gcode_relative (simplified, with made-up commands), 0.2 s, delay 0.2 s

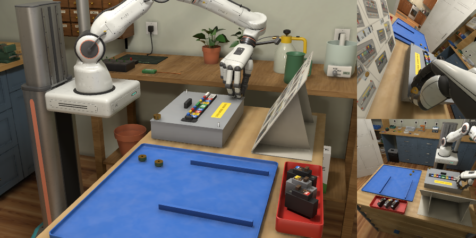R 631 168 93, 0 -1 -100, -36 -93 1, 17, tips 21 46 177, 33 85 178, 9 85 177, -14 57 89, -30 56 81. Base. Camera 949 -1407 599, -32 87 -36, 94 34 -2

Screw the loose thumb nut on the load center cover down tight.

G91 G1 X0.8 Y-0.4 Z-0.2 A-0.1 B-0.1 C-17.1 S0.8
M100 (thumb) 0.9 0.8 -0.3
M100 (index) 0.4 -1.7 -0.3
M100 (ring) 0.1 0.7 -2.6
M100 (little) -0.7 0.9 -2.6
